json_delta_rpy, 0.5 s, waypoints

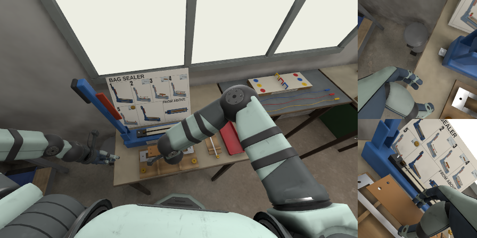R 379 84 107, 0 4 -100, 97 26 1, 47, tips 13 6 105, 20 66 106, 5 66 105, -8 35 51. L 316 317 93, 10 -76 -64, -11 -65 75, 39, tips 13 -13 104, 20 -65 105, 5 -65 105, -8 -34 56. Base. Head 4 57. Camera 124 8 757, 54 4 -84, 7 -100 0

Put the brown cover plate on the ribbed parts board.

{"right": {"position": {"x": -55.9, "y": -14.2, "z": -59.1}, "rotation": {"roll": -1.8, "pitch": -0.6, "yaw": 0.0}, "grip": 0.40, "thumb": {"thumb_x": 0.0, "thumb_y": 3.8, "thumb_z": 0.0}, "index": {"index_x": -0.1, "index_y": -1.9, "index_z": -0.1}, "middle": {"middle_x": -0.3, "middle_y": -1.8, "middle_z": 0.0}, "ring": {"ring_x": 0.0, "ring_y": -0.5, "ring_z": 0.3}}, "left": {"position": {"x": -0.3, "y": 0.7, "z": -0.1}, "rotation": {"roll": 0.3, "pitch": 0.0, "yaw": -0.1}, "thumb": {"thumb_x": 0.1, "thumb_y": 0.1, "thumb_z": -0.1}, "index": {"index_x": -0.3, "index_y": 0.1, "index_z": -0.3}, "middle": {"middle_x": 0.0, "middle_y": 0.6, "middle_z": -0.2}, "ring": {"ring_x": 0.2, "ring_y": -0.2, "ring_z": -0.1}}, "base": {"forward": -0.3, "left": -0.1, "turn_left": 0.0}}
